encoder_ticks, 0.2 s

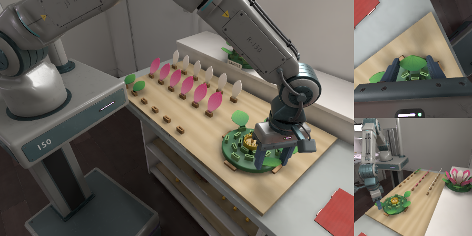R joints -25 58 -1 73 0 48 67, 635 261 83, 1 -1 -100, -68 -73 0, 57. Torso joints 572. Base. Camera 689 -186 549, -48 61 -63, 79 61 -2
1762,2711,2036,2881,2054,2598,2812,57,572,0,0,2048

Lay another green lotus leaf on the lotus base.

1760,2722,2036,2880,2054,2588,2813,54,572,0,0,2048
